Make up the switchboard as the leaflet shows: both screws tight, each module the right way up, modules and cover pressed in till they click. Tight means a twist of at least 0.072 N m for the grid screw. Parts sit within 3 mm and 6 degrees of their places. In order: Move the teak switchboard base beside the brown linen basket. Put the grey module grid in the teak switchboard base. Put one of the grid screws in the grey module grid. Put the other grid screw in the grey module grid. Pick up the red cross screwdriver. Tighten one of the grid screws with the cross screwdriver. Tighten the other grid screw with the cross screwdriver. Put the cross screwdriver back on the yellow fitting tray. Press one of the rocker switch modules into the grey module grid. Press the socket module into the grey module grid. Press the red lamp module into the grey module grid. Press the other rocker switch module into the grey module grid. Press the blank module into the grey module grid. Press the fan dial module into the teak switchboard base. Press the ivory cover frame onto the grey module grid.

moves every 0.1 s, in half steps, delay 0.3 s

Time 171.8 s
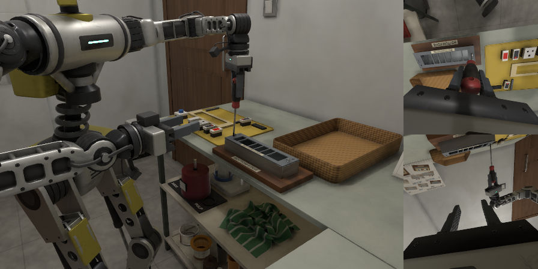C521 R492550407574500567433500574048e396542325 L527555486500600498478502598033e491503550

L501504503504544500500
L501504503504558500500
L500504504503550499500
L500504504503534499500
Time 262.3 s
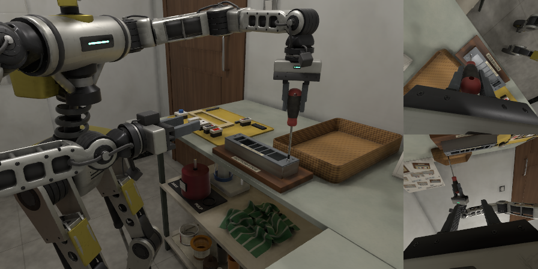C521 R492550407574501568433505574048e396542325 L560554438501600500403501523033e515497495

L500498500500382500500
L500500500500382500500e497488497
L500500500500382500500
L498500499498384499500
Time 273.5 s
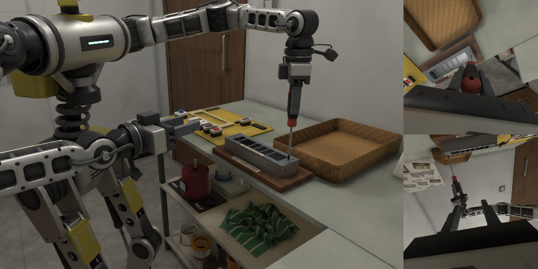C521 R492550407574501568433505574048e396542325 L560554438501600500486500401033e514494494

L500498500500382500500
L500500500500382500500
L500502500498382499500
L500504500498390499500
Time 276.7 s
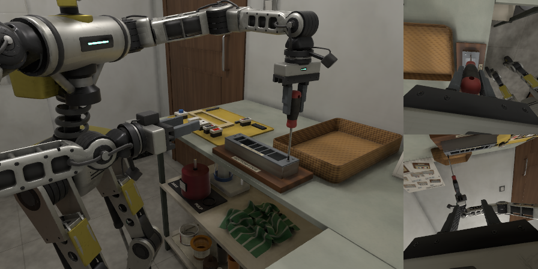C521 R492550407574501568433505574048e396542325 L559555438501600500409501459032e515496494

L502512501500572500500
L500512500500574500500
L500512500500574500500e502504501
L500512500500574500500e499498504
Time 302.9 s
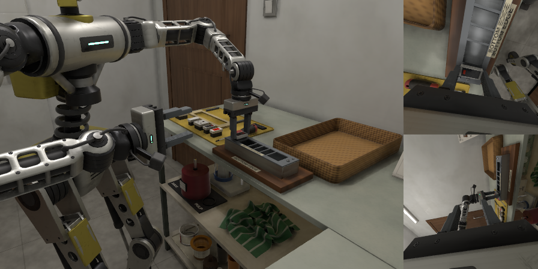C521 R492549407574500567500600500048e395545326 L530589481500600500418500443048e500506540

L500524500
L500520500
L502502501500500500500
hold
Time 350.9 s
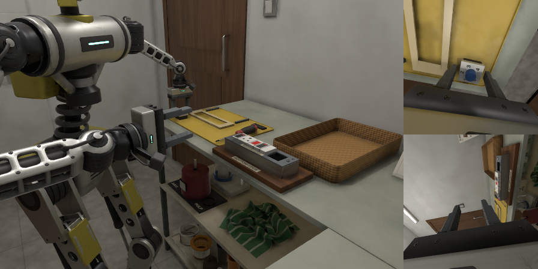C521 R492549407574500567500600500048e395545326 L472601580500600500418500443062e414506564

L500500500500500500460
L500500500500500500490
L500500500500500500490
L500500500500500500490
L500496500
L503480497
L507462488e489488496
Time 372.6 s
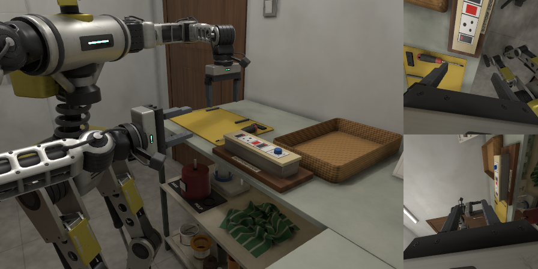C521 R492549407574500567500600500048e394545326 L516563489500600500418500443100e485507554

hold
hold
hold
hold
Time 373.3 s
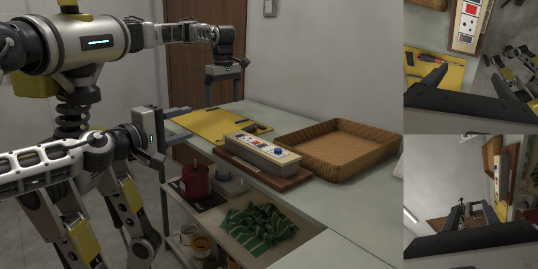C521 R492549407574500567500600500048e394545326 L516563489500600500418500443100e486507554

done
